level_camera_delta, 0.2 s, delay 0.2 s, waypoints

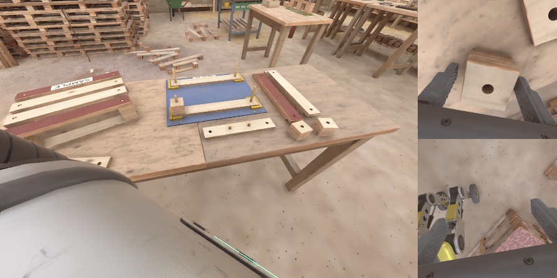R 445 123 -65, 0 100 0, 88 0 -48, 110. L -706 400 168, 0 100 0, 85 0 -53, 75. Base. Head 29 52. Camera 435, 0 78 62, 100 0 0

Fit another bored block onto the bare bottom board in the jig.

R500500500 L500495500500500500470 B500500500
